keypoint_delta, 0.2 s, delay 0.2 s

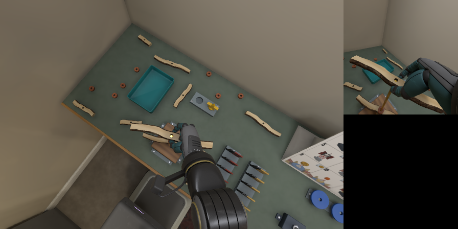R 7 418 38, -41 91 11, 25 -1 97, 8, tips 14 24 104, 14 53 105, 6 37 53. Base. Camera 729, 0 97 23, 100 0 0

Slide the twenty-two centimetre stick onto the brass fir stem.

R501501502503499506499500491t501515496i502486495m500500500 B500500500
